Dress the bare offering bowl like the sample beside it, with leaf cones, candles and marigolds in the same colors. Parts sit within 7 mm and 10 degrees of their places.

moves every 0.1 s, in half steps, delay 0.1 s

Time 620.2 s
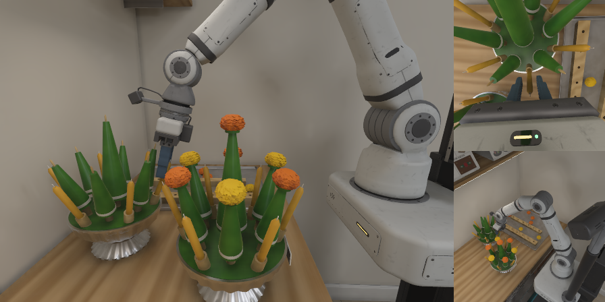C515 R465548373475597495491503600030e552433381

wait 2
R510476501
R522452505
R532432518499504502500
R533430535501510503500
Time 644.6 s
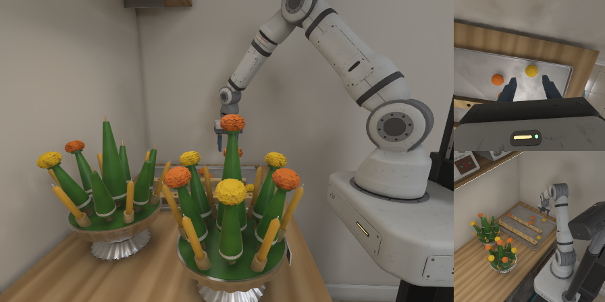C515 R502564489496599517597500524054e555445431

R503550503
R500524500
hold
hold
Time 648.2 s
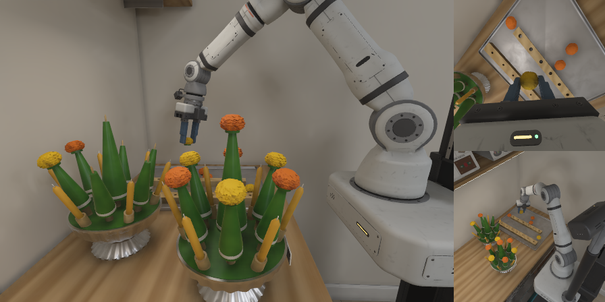C515 R466545442483598491555517582037e548440412

R441452421490464505500
R440452423492464506500
R440450423492464506500
R441450421491464503500
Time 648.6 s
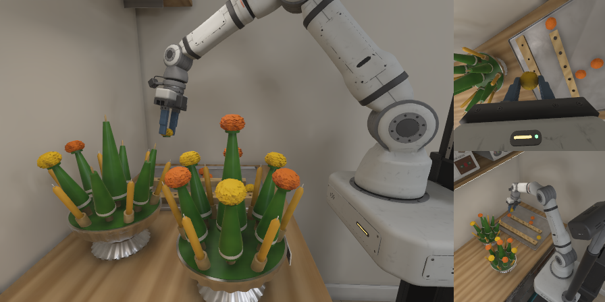C515 R453534425483597481530523592037e544441407

R443452422491464503500
R442452423492464506500
R444460422492464506500
R448478419492466504500
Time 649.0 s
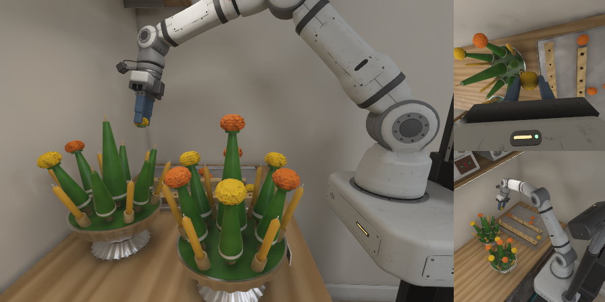C515 R440523408487595471504529596037e537446403

R460502433492476504500
R481522459495488503500
R499524483
R504514495
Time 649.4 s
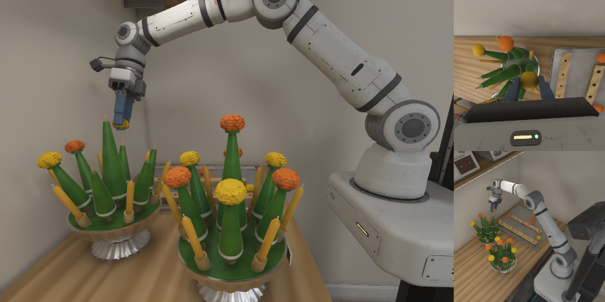C515 R434525396490594466489533594037e530452399

R501504498
hold
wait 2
R503508499499500502500
R503516497499502504500
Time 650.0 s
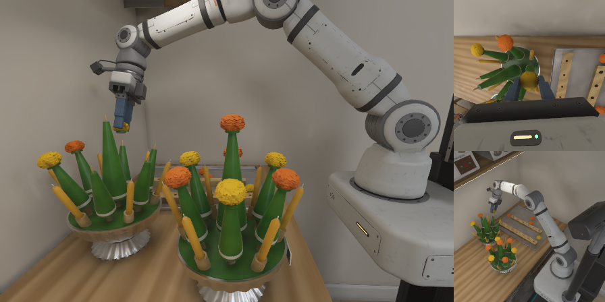C515 R434526396490593466489533594037e530452399

R503518497
R501516496
R500516494
R502516494
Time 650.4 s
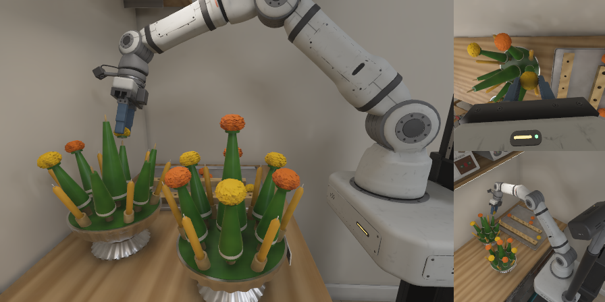C515 R434530395488593465489533594037e530451399

R502516494
R502514494
R501510496
R501506498
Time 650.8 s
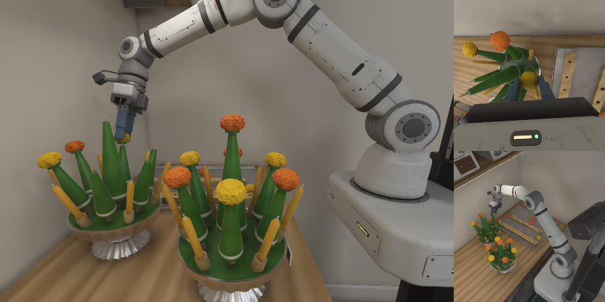C515 R435533394488593465489533594037e530452398

hold
hold
hold
R500498500500500500517
hold
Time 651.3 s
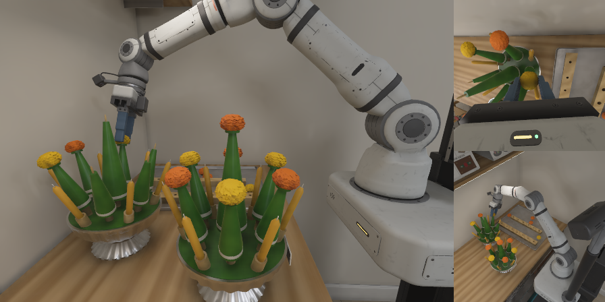C515 R435534394488593465489533594037e529452398

hold
hold
hold
hold
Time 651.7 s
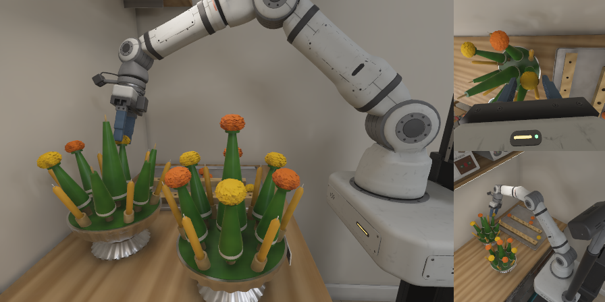C515 R435534394488593465489533594054e529452398

R499478510
R497458529502500501500
R491468562508506500500
R484496591513512500500
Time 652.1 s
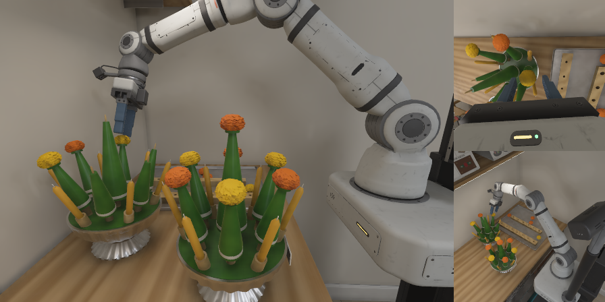C515 R434528398488593467489532594054e530452399

R481532601515514500500
R483556597516514501500
R485572590516514501500
R484578587516514501500
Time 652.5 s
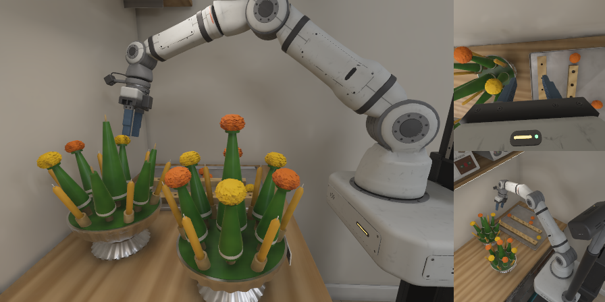C515 R430536419485596479499522598054e527457406

R484580585517516499500
R485578583517516499500
R485578583518514501500
R485582581516514501500
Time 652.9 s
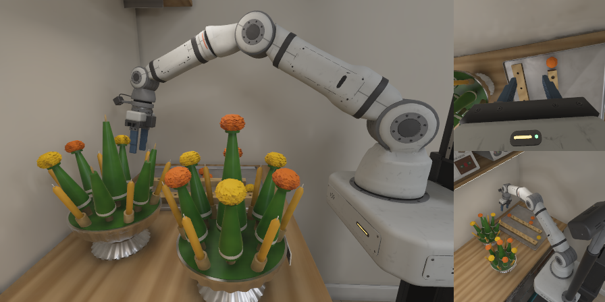C515 R427553437484598492510510599054e521467412

R488586572515512500500
R491586558512510502500
R494570534508506502500
R498552514504502501500
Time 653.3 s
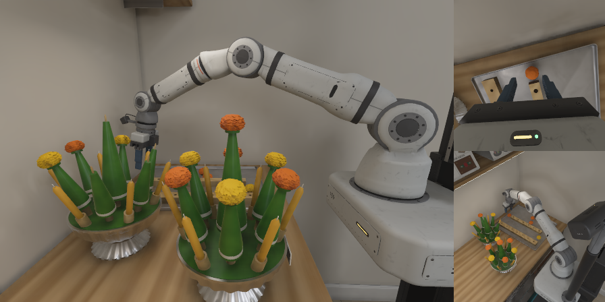C515 R424572451483599502518501598054e516480418

R499526502
R500508500
hold
hold
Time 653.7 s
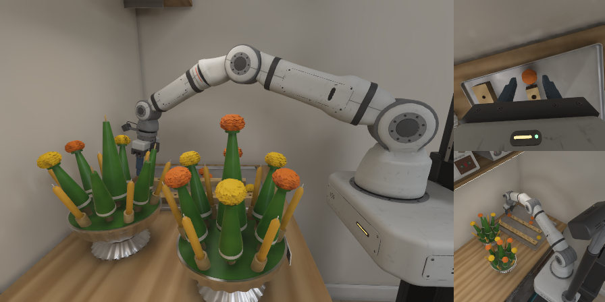C515 R424577452483598503519500598054e515484419

hold
R503524499500500500493
R503546497
R503550499
R500536500
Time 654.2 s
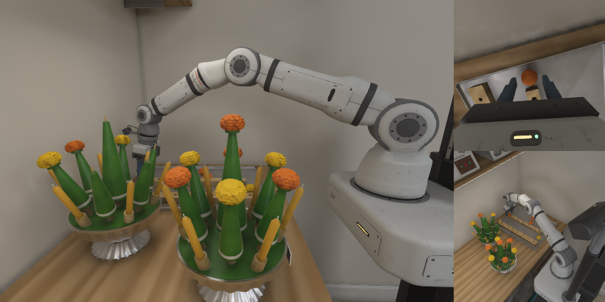C515 R424582452483598503519500598053e514487419

R500518500
R500506500
hold
hold
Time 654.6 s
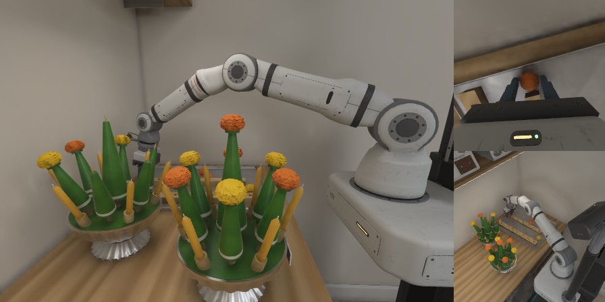C515 R424587452483598503519500598047e513489419

R500498500
hold
hold
hold
R500500500500500500488
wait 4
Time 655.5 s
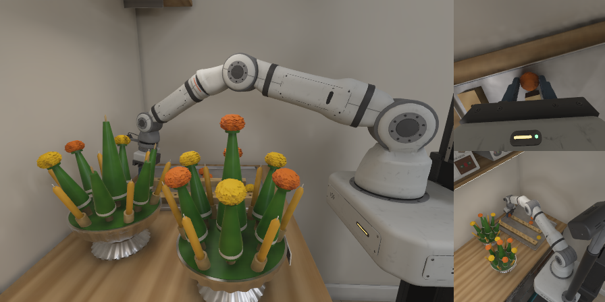C515 R424587452483598503519500598038e513489419

hold
R502486501
R503462499
R504434495
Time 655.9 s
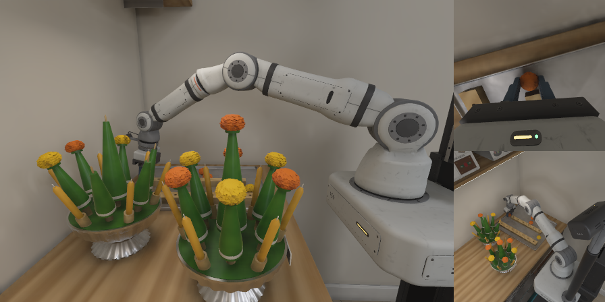C515 R424585452483598503519500598037e513489419

R505412489
R510402480502500501500
R516400467504500499500
R522406455504498499500
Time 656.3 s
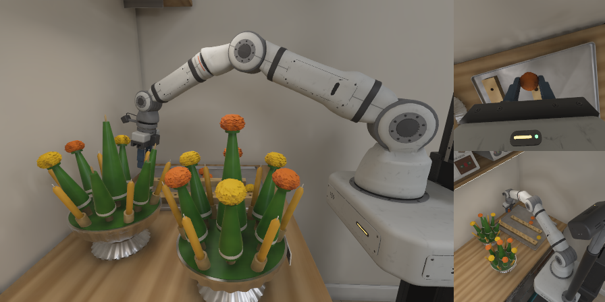C515 R426566448482598504519499598037e517477417

R527414446504498499500
R532424437506498500500
R536432430506498500500
R539442422506498500500
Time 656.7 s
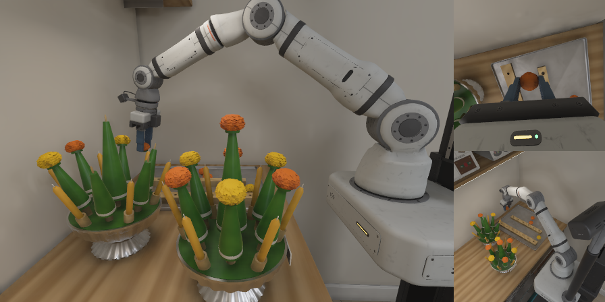C515 R432548436482598509517495598037e525460408

R542450419506498500500
R543456415508498500500
R544460411508498500500
R543466409508498500500
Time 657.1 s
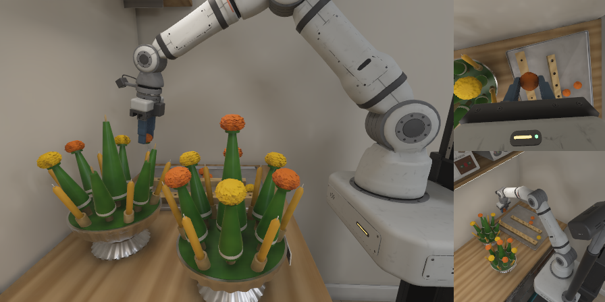C515 R441538418481597514516489598037e536446397

R538468409508498500500
R533470408508498500500
R528470404506498500500
R524470403508498500500
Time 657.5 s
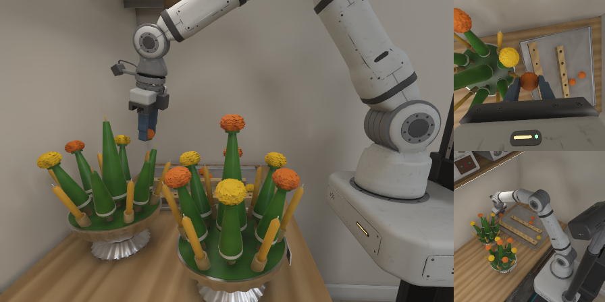C515 R449531398480596520514483597037e545437387

R518472401508498500500
R512474399508498500500
R504474399508498500500
R496476398508498500500
